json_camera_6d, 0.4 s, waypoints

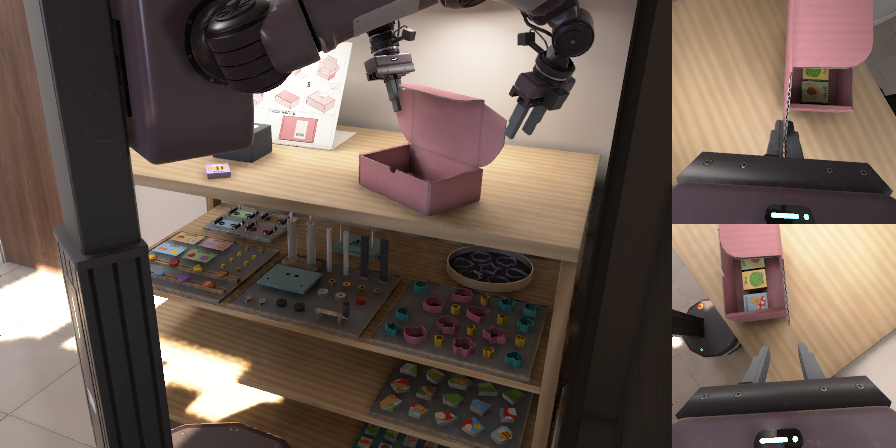R 355 -183 1217, -23 69 69, 83 -22 50, 40. L 150 -282 1511, 24 97 4, -83 23 -51, 2. Base. Camera 506, 0 -92 -40
{"right": {"position": [0.355, -0.183, 1.217], "rotation": [-0.502, -0.689, 0.523, 0.834, -0.225, 0.504], "gripper": 0.040}, "left": {"position": [0.150, -0.282, 1.511], "rotation": [0.500, -0.084, -0.862, -0.832, 0.229, -0.505], "gripper": 0.002}, "base": [0.000, 0.000, 0.000]}

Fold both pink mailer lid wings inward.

{"right": {"position": [0.346, -0.183, 1.247], "rotation": [-0.531, -0.683, 0.502, 0.814, -0.247, 0.526], "gripper": 0.040}, "left": {"position": [0.151, -0.281, 1.511], "rotation": [0.501, -0.082, -0.862, -0.832, 0.228, -0.505], "gripper": 0.001}, "base": [0.000, 0.000, 0.000]}
